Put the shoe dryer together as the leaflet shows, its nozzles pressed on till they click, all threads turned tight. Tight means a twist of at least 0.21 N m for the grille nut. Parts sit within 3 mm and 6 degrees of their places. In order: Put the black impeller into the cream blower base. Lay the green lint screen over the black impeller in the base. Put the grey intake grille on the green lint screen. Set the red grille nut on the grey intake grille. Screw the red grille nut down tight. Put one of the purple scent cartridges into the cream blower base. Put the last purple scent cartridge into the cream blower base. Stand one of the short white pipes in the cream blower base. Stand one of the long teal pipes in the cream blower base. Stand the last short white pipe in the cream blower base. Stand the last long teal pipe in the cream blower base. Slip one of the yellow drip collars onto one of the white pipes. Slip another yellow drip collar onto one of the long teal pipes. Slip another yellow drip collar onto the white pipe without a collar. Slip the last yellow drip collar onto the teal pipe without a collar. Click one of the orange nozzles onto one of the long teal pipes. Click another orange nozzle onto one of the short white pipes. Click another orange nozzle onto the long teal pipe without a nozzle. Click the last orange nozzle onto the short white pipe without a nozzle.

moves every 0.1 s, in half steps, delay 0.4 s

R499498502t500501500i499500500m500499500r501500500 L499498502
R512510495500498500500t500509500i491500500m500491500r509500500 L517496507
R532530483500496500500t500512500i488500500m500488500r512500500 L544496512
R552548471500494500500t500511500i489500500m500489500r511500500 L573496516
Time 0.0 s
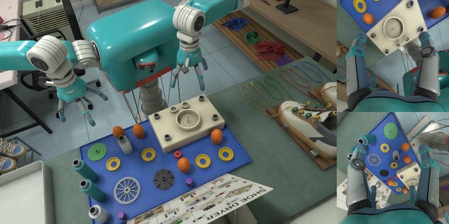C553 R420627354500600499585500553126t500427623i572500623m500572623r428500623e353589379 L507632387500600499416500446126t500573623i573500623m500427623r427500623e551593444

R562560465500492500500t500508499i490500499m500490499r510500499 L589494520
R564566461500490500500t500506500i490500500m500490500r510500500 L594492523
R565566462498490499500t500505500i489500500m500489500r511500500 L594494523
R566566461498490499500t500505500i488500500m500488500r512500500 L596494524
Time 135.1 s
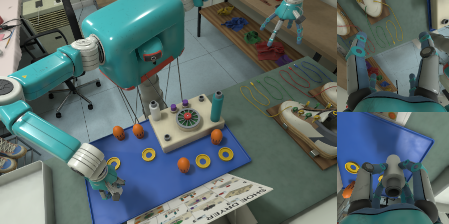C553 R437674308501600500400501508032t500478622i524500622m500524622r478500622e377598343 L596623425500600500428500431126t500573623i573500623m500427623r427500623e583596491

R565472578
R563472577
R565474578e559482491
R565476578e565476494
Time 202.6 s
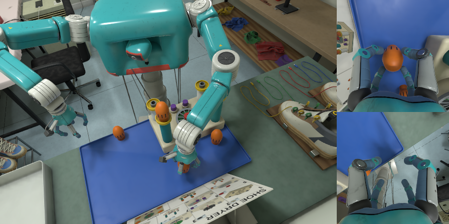C553 R391668362501600499446501584066t500460623i540500623m500540623r461500623e337591407 L497694330491600498407493535052t500532623i533500623m500467623r467500623e539630393

Lt500498499i499500500m500501500r501500499
L499492502t500488495i485500495m500515495r516500494
L501464503t500477489i471500486m500529486r530500485
L502430501t500472485i462500477m500538477r538500477
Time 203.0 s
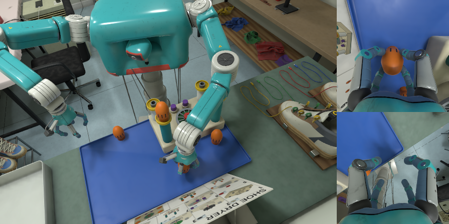C553 R391668362501600499446501584066t500460623i540500623m500540623r461500623e337591407 L497694330491600498407493535045t500528624i530500623m500469623r471500623e539630393

L500404500m500537478
L499394502
L500390504500502500500i464500479
L502390508
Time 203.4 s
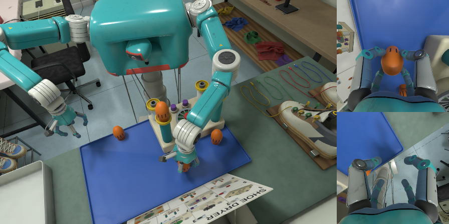C553 R391668362501600499446501584066t500460623i540500623m500540623r461500623e337591407 L497687330491600498407493535041t500526622i528500622m500471622r473500622e540626393

L505390516500504500500
L507392524500508500500
L512398536500512500500
L517406550501516498500
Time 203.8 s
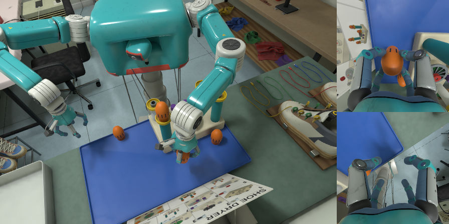C553 R391668362501600499446501584066t500460623i540500623m500540623r461500623e337591407 L497667331491600498407493536041t500526622i528500622m500471622r473500622e541617393

L522420569503522499500
L525438584502528501500
L531460594500532500500
L533480599500532500500
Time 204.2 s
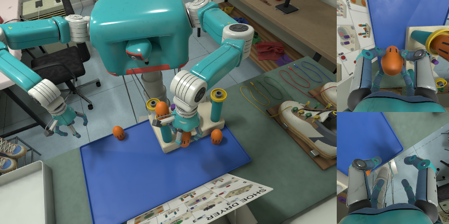C553 R391668362501600499446501584066t500460623i540500623m500540623r461500623e337591407 L499644337491600498410493543041t500526622i528500622m500471622r473500622e546605395

L533498604502534501500
L533512604502534501500
L533520604502534501500e567504549
L531524603502534501500
